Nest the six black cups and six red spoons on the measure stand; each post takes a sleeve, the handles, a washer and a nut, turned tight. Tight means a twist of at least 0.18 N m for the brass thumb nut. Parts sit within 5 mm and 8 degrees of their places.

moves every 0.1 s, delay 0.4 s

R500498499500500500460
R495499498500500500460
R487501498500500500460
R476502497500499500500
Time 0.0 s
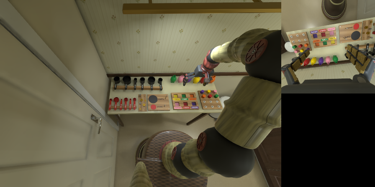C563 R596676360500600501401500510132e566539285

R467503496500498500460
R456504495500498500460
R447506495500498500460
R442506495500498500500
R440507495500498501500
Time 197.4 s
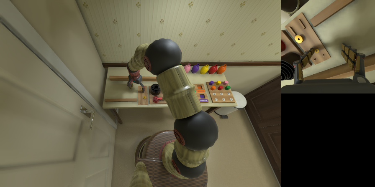C563 R492712371506600497411507545105e517564311

R497499501
R497499501
R498499501
R498500501
R498500501
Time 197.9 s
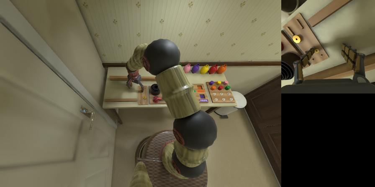C563 R490712372506600497411507545104e516565311

R497499501
R497499501
R497500500
R498500500
R497500501
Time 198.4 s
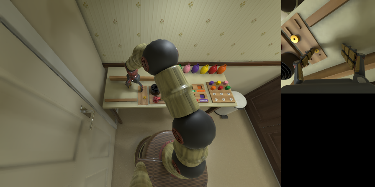C563 R489712373506600497411507545105e515565312

R497500501
R496500501
R496501501
R497501501
R497500501
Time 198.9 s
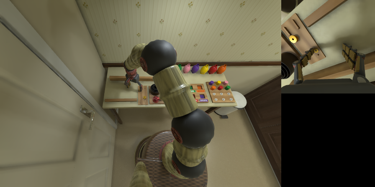C563 R487712374507600497411508545106e514566312

hold
hold
hold
R503497497
R506493496
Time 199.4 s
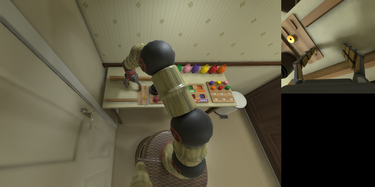C563 R485712375507600497411508545105e513567313

R510491494
R512490494
R513491493
R512492493
R510493494
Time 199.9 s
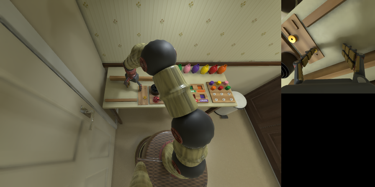C563 R487711374506600497411507545105e514566311

R509494495
R505495497
hold
R501499498
hold
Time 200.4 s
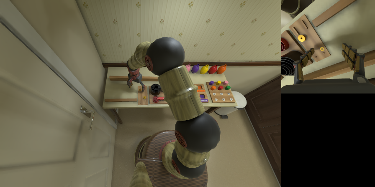C563 R492707371506600497411506545105e518561308

hold
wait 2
R501494499500499500460
R502491498500496499460
R504490498499488497460
R506493496498480495500
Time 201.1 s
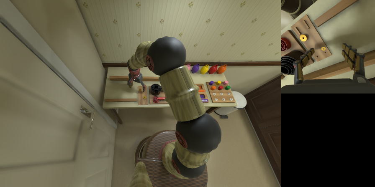C563 R493707371506600497411507545105e519561308

R506496496498476494460
R506498496499476494460
R505498497499481495460
R504498498500486496460
R503498499500492498466
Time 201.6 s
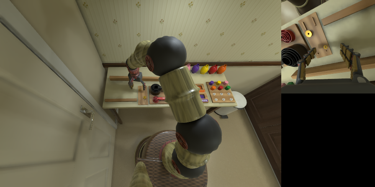C563 R494704370512599497404512525087e518559307

hold
hold
hold
hold
hold
